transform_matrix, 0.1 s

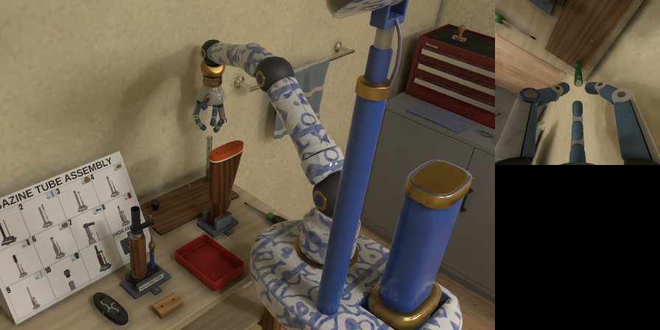R 649 -141 228, 0 0 -100, 100 3 0, 29, tips 0 -23 146, 19 11 146, -19 11 146. Base. Camera -488 926 1095, 56 -62 -54, -71 -70 7
matrix: -0.030 1.000 0.005 0.649 1.000 0.030 -0.004 -0.141 -0.004 0.005 -1.000 0.228; gripper: 0.029; thumb: 0.000 -0.023 0.146; index: 0.019 0.011 0.146; middle: -0.019 0.011 0.146
base: 0.000 0.000 0.000

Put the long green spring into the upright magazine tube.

matrix: -0.031 1.000 0.005 0.649 1.000 0.031 -0.005 -0.138 -0.005 0.005 -1.000 0.214; thumb: 0.000 -0.022 0.146; index: 0.020 0.011 0.146; middle: -0.020 0.011 0.146
